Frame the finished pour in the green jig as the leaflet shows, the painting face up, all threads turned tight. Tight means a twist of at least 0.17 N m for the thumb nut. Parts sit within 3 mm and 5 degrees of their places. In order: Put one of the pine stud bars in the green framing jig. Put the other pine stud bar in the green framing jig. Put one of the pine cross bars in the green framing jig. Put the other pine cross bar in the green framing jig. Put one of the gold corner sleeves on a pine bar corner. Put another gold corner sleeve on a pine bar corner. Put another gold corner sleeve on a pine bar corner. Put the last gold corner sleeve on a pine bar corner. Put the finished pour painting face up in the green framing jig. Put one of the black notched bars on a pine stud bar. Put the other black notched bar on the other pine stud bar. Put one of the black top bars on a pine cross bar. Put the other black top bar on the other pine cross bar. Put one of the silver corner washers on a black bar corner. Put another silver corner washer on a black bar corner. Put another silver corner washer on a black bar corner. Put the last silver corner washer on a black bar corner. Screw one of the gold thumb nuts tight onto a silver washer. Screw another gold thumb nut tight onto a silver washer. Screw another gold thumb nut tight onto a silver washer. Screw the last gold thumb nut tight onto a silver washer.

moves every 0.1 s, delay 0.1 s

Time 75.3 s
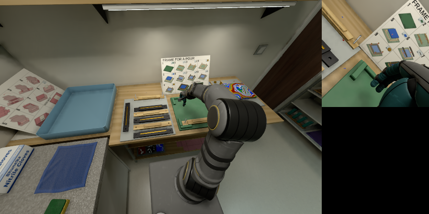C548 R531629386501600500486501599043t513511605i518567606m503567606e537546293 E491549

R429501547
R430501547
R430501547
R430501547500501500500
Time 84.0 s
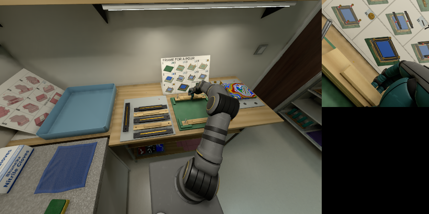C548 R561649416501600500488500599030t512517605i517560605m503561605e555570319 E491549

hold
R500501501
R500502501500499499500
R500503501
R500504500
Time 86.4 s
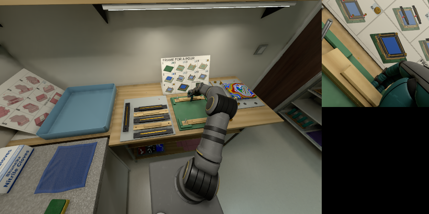C548 R561653416501600500487500599038t512513605i517565605m503565606e556572320 E491549

R485435492t500499500
R467441483t500501500
R449455475
R435474468499500501500
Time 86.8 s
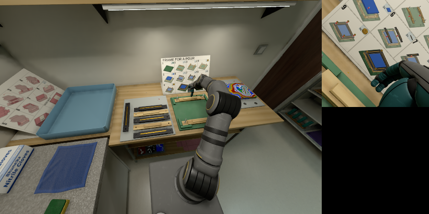C548 R555633413502600501487500599044t513511605i517568605m504567606e548560312 E491549

R428488465
R425497463
R424500462
R424501462
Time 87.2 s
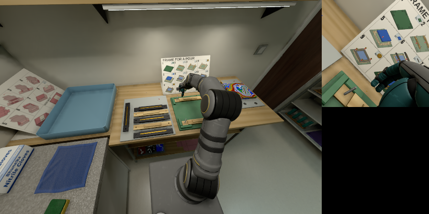C548 R532629402501600500487500599043t513512605i517568605m504567606e537551303 E491549

R424501462500499501500
R424501462
R424503463
R427513464
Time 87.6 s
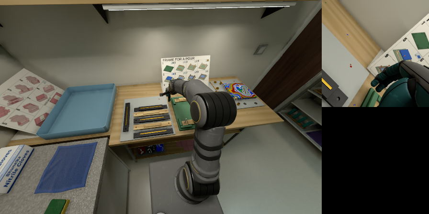C548 R507629390501600500486500599043t513512605i517568605m504567606e528548295 E491549

R433524467
R451536476e476506504
R470540485
R487530493
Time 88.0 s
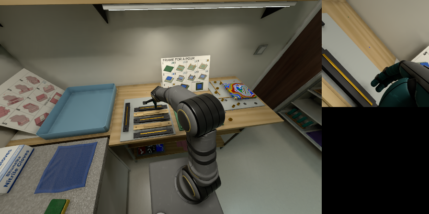C548 R487637381501600500486500599043t513512605i517568605m504567606e520549295 E491549

R496517498
R499506499500500501500
hold
hold
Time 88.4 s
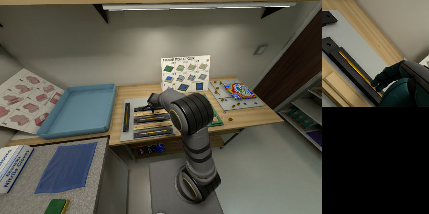C548 R485643379500600500486500599043t513512605i517568605m504567606e518550296 E491549

hold
hold
R501500501
R502500501
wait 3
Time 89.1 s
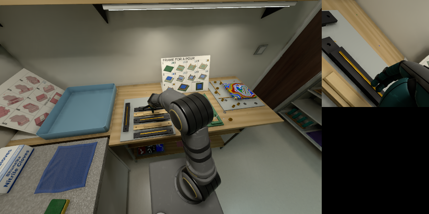C548 R485643380500600500486500599043t513512605i517568605m504567606e518550296 E491549

R496507500
R492515499
R491523499
R493525499
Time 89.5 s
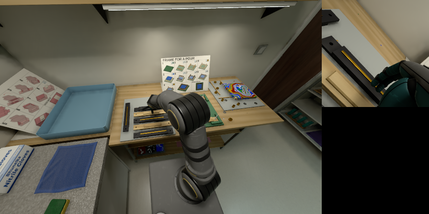C548 R483647379500600500486500599043t513512605i517568605m504567606e515551298 E491549

R496523500
R498518500
R500511500
hold
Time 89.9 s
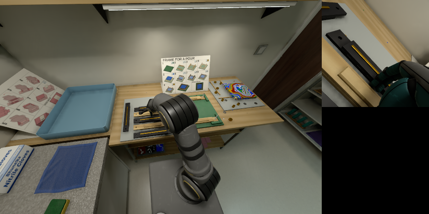C548 R482653379500600500486500599043t513512605i517568605m504567606e511554299 E491549

hold
hold
Rt501506500i500494500m500501500
Ri500493500m499491500
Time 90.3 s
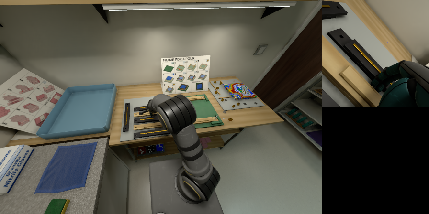C548 R482653379500600501486499599042t513512605i517567605m504567605e510554299 E491549

hold
hold
Rt500503500i501497500m500495499
Rt500505499i501497500m500495499
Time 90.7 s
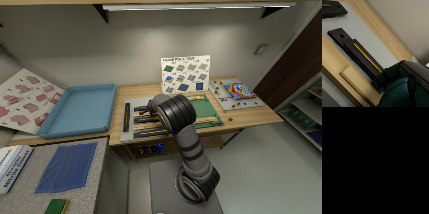C548 R482654379500600500486500599033t514515605i517562605m503561606e510554299 E491549

Rt500507499i501497500m500494499
Rt501509498i501497499m500494499
Rt501510498i500497499m500493499
Rt501512497
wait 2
R500498500
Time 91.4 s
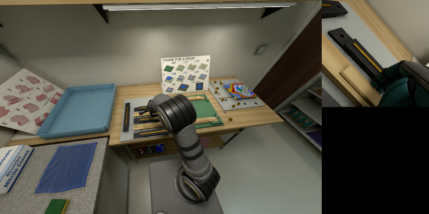C548 R482654379500600500486500599031t514516604i518561605m503560606e510554299 E491549

R500497500
R501495501500501500500
R501494501
R501493501
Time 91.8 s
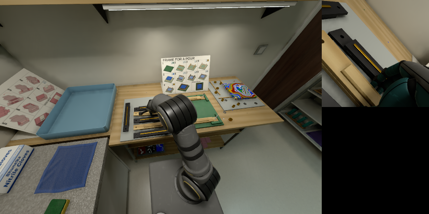C548 R482653379500600500487500599031t515517604i518561605m502560607e510554299 E491549

R501494500
R501495500
hold
hold
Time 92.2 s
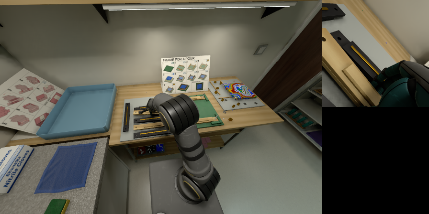C548 R482651379500600500487500599031t515517604i518561605m502560607e511553299 E491549

hold
R500491500
R500483500
R501475501
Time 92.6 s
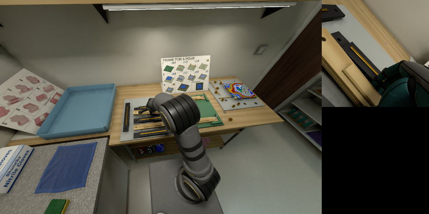C548 R482650379500600500487500599031t515517604i518561605m502560607e512553298 E491549

R501474501
R501481500
R501489500
hold
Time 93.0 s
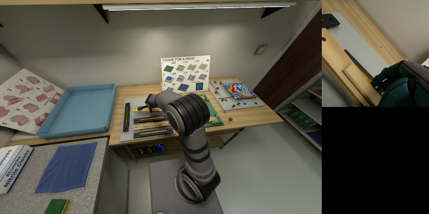C548 R482643379500600500487500599031t515517604i518561605m502560607e516550296 E491549

hold
hold
R501484500500502500500
R505468501500505500500
R518452502500512500500
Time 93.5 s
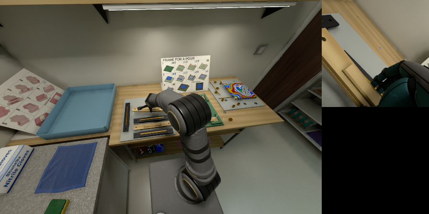C548 R482640379500600500488500599031t515517604i518561605m502560607e518549294 E491549

R536447503500518500500
R556458504499525500500
R572475506499529500500
R581490507499532500500
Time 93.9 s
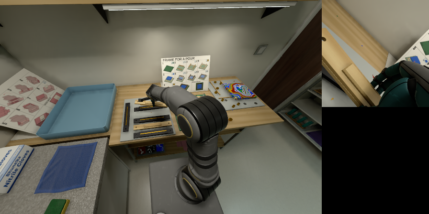C548 R494625380500600500508500600031t515517604i518561605m502560607e524545288 E491549

R586499507500534500500
R587502507500536500500
R587503507500537500500
R587503507500538500500
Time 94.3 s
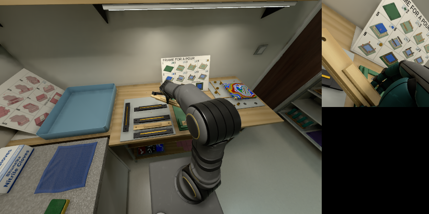C548 R521625382499600500545500589031t515517604i518561605m502560607e527545288 E491549

R587503507500538499500
R587503507500537499500
R587503507500536499500
R586503507500535499500
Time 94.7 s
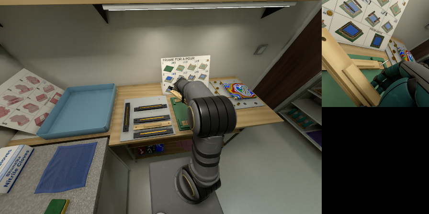C548 R545626384499600500574501567031t515517604i518562605m502560607e527547293 E491549

R586503507500534500500
R586503507500531500500
R585503507500528500500
R575502506500522499500
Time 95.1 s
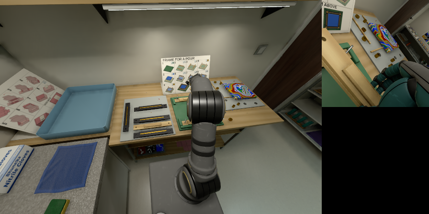C548 R576627386499600500595501531031t515517604i518562605m502560607e531554307 E491549

R561502505500516499500
R539501503
R520500501
hold
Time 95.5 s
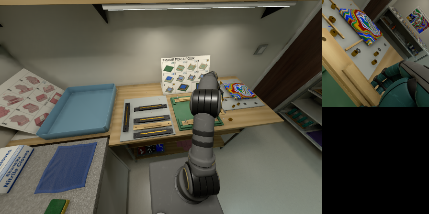C548 R595628387499600500599501514031t515517604i518562605m502560607e536559314 E491549

hold
hold
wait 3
R499500500
hold
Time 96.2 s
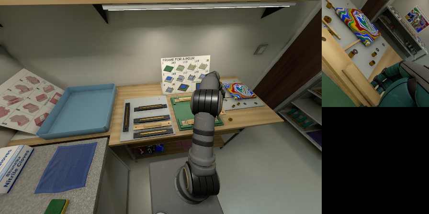C548 R596627387500600500599500513031t515517604i518562605m502560607e536559314 E491549

hold
hold
R498508504499499499500
R496517507498497498500
R494526511497495497500
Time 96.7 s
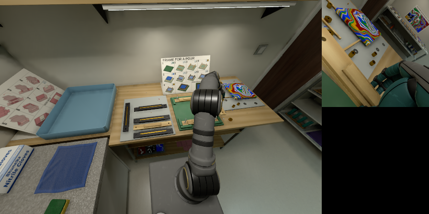C548 R595629388500600499599500514031t515517604i518562605m502560607e535560315 E491549

R494528512497495497500
R494525510498496497500
R496520508498497498500
R497513505
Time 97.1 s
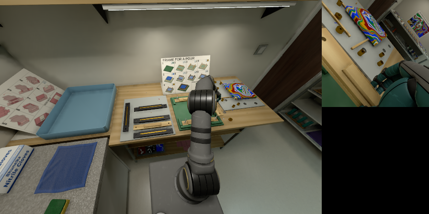C548 R593637391504600496598497519031t515517604i518562605m502560607e534564319 E491549

R499509503
R500507501
R500507500
R500512500
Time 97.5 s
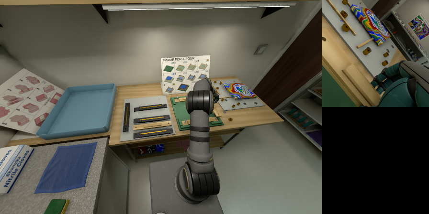C548 R593640392504600496598497520031t515517604i518562605m502560607e534566320 E491549

R500518500
R500523500
R500524500
R500521499
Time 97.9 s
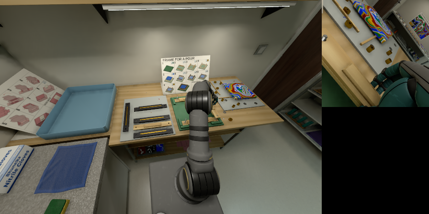C548 R593646392504600495598497520031t515517604i518562605m502560607e534568322 E491549

R500518500
R500513500
R500509500
R500505500
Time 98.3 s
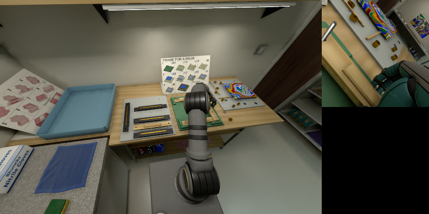C548 R593652392504600495598497520031t515517604i518562605m502560607e533571324 E491549

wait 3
Rt499500500i499500500m500495498
R501501500i499500500m500498500
Rt500499500i500501500m500501500
Rm500502500
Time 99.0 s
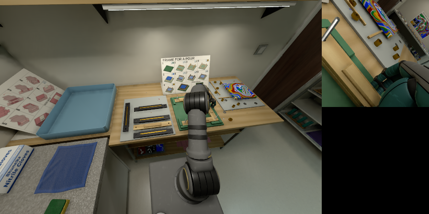C548 R593653392504600496598497520033t514515604i517562605m502560607e533571324 E491549

Rt500499500i501502500m500503500
R500497500t500498500i500503500m500503500
R500484500t500496500i500505500m500506500
R499467500500499500500t499497500i500503500m501506499
R493447497501494500500i500502500m501504499
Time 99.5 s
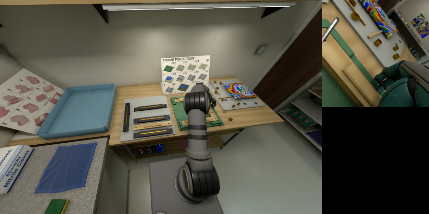C548 R593652392504600495598497520039t514513604i518565605m502564607e534571324 E491549

R484437493501487501500m501501499e500460464
R465442485500481501500t499500500e494454452
R447457478500477501500
R432476473500474501500
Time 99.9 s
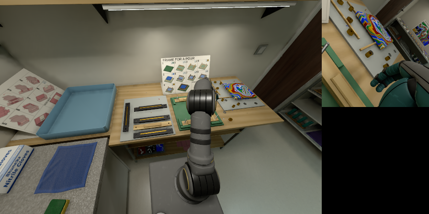C548 R589635390504600497595497531043t514511604i518567605m503568606e533559314 E491549

R424490471500471501500
R422497469500469501500
R421500469500468502500
R420501468500467502500
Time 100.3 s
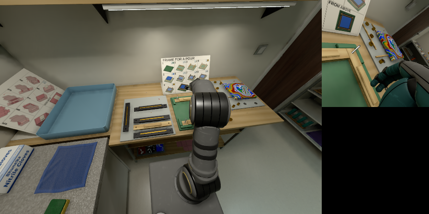C548 R563628381505600499579497561043t513511604i518567605m503568606e529546292 E491549

R420502469499467502500
R420502469499466502500
R421502469499466502500
R421501469499467502500
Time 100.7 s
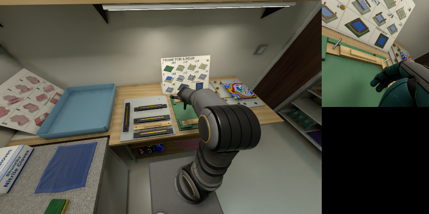C548 R540629372503600500555498583043t513511604i518567605m503568606e532543281 E491549

R421501469499468502500
R421502469499469502500
R422504470499470502500
R425513471499473502500
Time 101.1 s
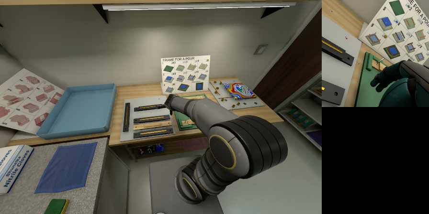C548 R515629362502600501522499598043t513511604i518567605m503568606e535542273 E491549

R431525474499475501500
R450536481499481501500
R469540488499486501500
R486531494499492501500
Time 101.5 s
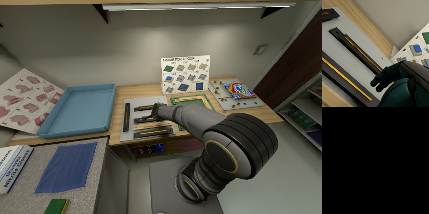C548 R492635354501600501494499600043t513511604i518567605m503568606e531542275 E491549

R495518497
R499507499500498501500
hold
hold
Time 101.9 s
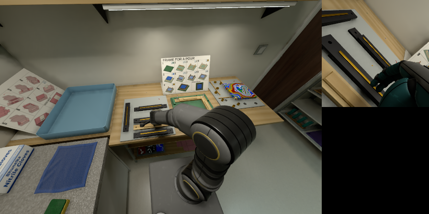C548 R489643352500600500487500599043t513511604i518567605m503568606e528543279 E491549

R501500501
hold
hold
R496507500
R492515500
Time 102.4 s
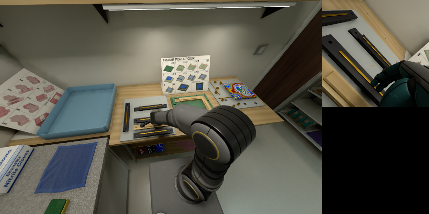C548 R489643352500600500486500599043t513511604i518567605m503568606e527543279 E491549

R490522499
R493525500
R497523500
R499518500
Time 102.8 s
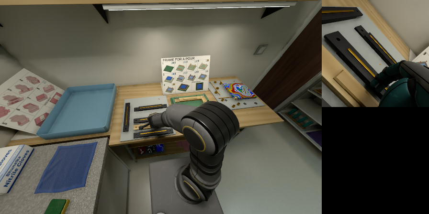C548 R486650352500600500486500599043t513511604i518567605m503568606e523544283 E491549

R500511500
hold
hold
hold
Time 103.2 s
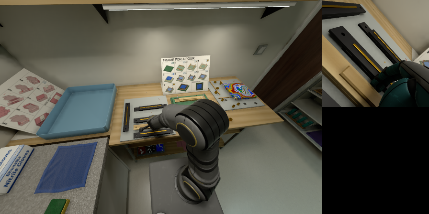C548 R485653352500600501486499599043t513511604i518567605m503567605e520546286 E491549

hold
Rt500506500i500494500
Ri500493500m500492500
Rm500490500
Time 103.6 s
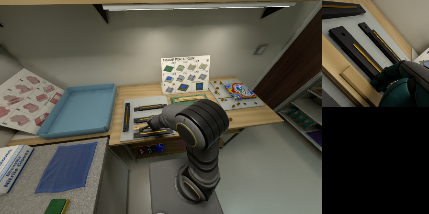C548 R485653352500600501486499599037t513515604i518563605m503567605e520546286 E491549

hold
Rt500504501i499496500
Rt501506501i499495500m500495499
Rt501509500i499495499m500494499
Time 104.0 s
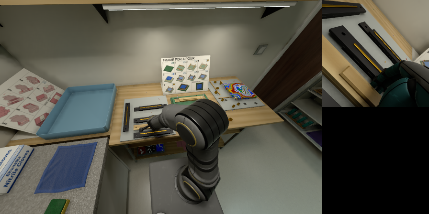C548 R486654352500600500486500599033t513515605i518561606m503560606e520546286 E491549

Rt501511499i499495499
Rt501513497
Rt502515496i500495499
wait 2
Rt499502500i501500500
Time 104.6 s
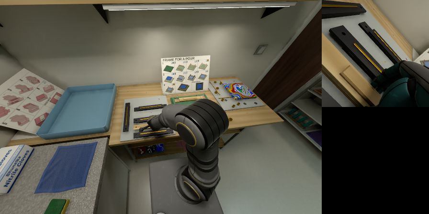C548 R486654352500600500486500599031t514516605i517560605m503560606e520546286 E491549

Rt499503500i501499500
R500497501t499504500
R501492501t499507499i501498499
R501486501t499510498i500497499
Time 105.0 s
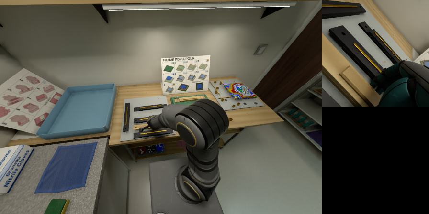C548 R486653352500600500486500599032t513514605i518560606m503559606e520546286 E491549

R501482501500501500500t500513498
R501484500
hold
R500495500
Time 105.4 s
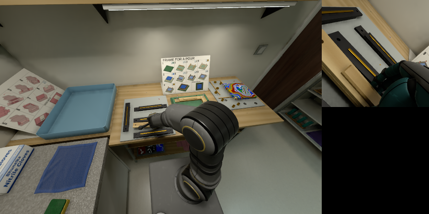C548 R486648352500600500487500599031t513516605i518561605m503560606e524544283 E491549

R500498501t499502499i499499500
Rt499503499i499498500
Rt499505499i498497501
R501497501t499508499i499496501
